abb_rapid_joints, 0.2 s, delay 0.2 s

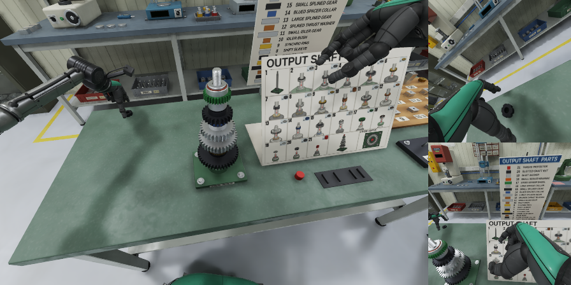R joints 106 76 -66 122 -84 61 -118, 501 -158 300, 0 61 -79, 100 0 1, 32, tips 16 15 125, 15 79 126, 6 44 74, -10 40 66, -21 39 60. L joints 84 53 -69 66 54 -60 41, 697 439 42, 0 0 -100, -91 -41 0, 96, tips 15 12 123, 24 -101 126, 6 -106 125, -10 -40 66, -21 -40 59. Torso joints 155. Base. Camera 192 10 431, 66 9 -75, 11 -99 -3
T_ROB_R: MoveAbsJ [105.9,76.1,-66.1,121.9,-83.7,60.8,-117.9], vmax, fine, tool0;
T_ROB_R: g_MoveTo 31.9;
T_ROB_R: Set_thumb [15.5,14.6,124.5];
T_ROB_R: Set_index [15.2,79.3,125.7];
T_ROB_R: Set_middle [6.5,43.6,73.7];
T_ROB_R: Set_ring [-9.7,40.2,65.7];
T_ROB_R: Set_little [-21.2,39.1,60.0];
T_ROB_L: MoveAbsJ [84.1,53.4,-68.7,65.7,54.1,-60.0,40.5], vmax, fine, tool0;
T_ROB_L: g_MoveTo 96.0;
T_ROB_L: Set_thumb [15.2,12.1,123.1];
T_ROB_L: Set_index [23.7,-101.0,125.8];
T_ROB_L: Set_middle [6.5,-105.8,125.4];
T_ROB_L: Set_ring [-9.9,-40.2,66.1];
T_ROB_L: Set_little [-21.5,-39.8,58.8];
Set_torso [155.1];
Set_base [0.0,0.0,0.0];

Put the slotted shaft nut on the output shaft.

T_ROB_R: g_MoveTo 31.8;
T_ROB_R: Set_thumb [15.6,14.7,124.5];
T_ROB_R: Set_index [15.2,79.2,125.7];
T_ROB_R: Set_middle [6.5,43.7,73.8];
T_ROB_R: Set_ring [-9.7,40.4,65.7];
T_ROB_R: Set_little [-21.6,39.7,59.3];
T_ROB_L: MoveAbsJ [83.0,52.9,-68.8,64.8,53.8,-58.6,40.7], vmax, fine, tool0;
T_ROB_L: g_MoveTo 74.4;
T_ROB_L: Set_thumb [15.4,-3.4,124.4];
T_ROB_L: Set_index [23.4,-91.8,124.9];
T_ROB_L: Set_middle [6.4,-90.2,125.4];
T_ROB_L: Set_ring [-10.4,-40.7,65.8];
T_ROB_L: Set_little [-21.3,-39.4,59.2];
Set_base [0.0,0.1,0.0];
